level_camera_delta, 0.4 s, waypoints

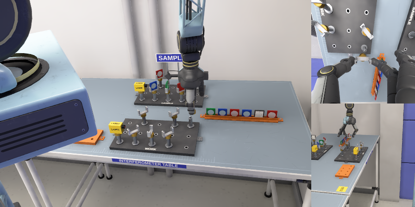R 92 607 968, 1 100 4, 22 -4 98, 42, tips 0 -34 175, 30 97 175, 0 31 178, -30 97 175. Base. Camera 737, -5 52 85, 100 10 0

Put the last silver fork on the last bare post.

R490507510501501500485t500513496i500498500m500480494r500497501 B500500500
